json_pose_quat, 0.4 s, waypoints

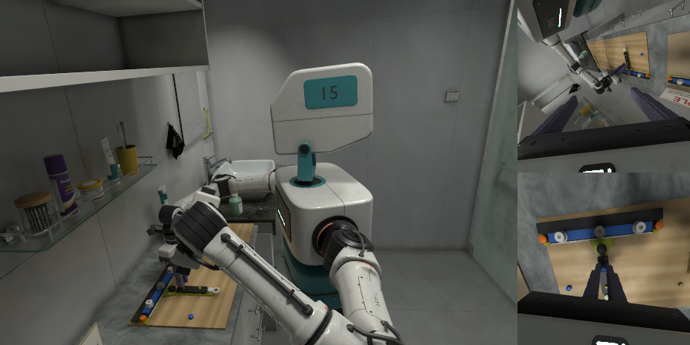R 486 -149 61, 0 0 -100, -50 -86 0, 15. L 381 170 423, 16 -86 -48, 39 50 -77, 128. Base. Camera 296 804 765, -11 -94 -33, -99 13 -7
{"right": {"position": [0.486, -0.149, 0.061], "rotation": [0.000, 0.966, -0.260, 0.002], "gripper": 0.015}, "left": {"position": [0.381, 0.170, 0.423], "rotation": [0.171, 0.133, 0.849, -0.481], "gripper": 0.128}, "base": [0.000, 0.000, 0.000]}

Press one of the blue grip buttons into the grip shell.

{"right": {"position": [0.485, -0.148, 0.052], "gripper": 0.008}, "left": {"position": [0.381, 0.171, 0.424]}}
